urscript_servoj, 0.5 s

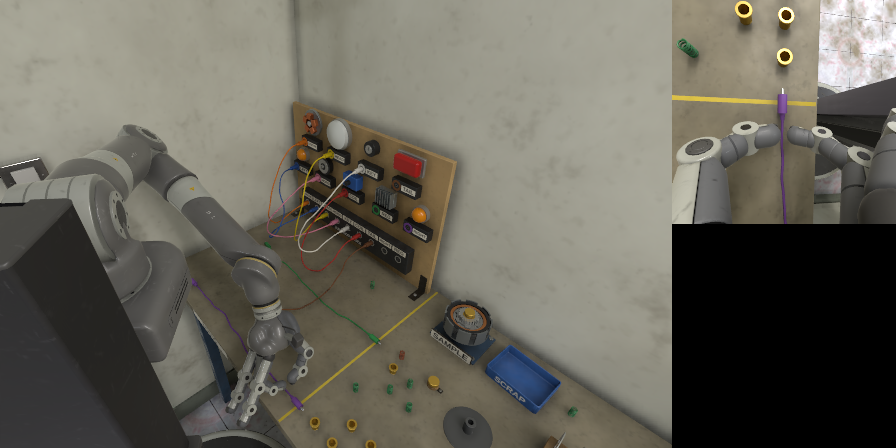R joints -15 95 -47 140 -50 -53 -62, 97 -254 37, -40 -18 -90, -60 79 11, 6, tips 0 -16 158, 30 122 159, 0 13 160, -30 120 161. Torso joints 930. Base. Camera -367 -329 798, 82 -6 -58, -7 -100 0
servoj([-0.2536, 1.6646, -0.8227, 2.4429, -0.8794, -0.9202, -1.0888])
rq_move(245)
set_thumb([0.000, -0.016, 0.158])
set_index([0.030, 0.122, 0.159])
set_middle([0.000, 0.013, 0.160])
set_ring([-0.030, 0.120, 0.161])
set_torso([0.930])
set_base([0.000, 0.000, 0.0000])

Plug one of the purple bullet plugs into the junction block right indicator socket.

servoj([-0.2438, 1.6747, -0.8081, 2.4372, -0.8430, -0.9269, -1.1087])
set_thumb([0.000, -0.016, 0.157])
set_index([0.030, 0.126, 0.156])
set_middle([0.000, 0.014, 0.160])
set_ring([-0.030, 0.123, 0.159])
set_base([0.000, 0.000, -0.0004])
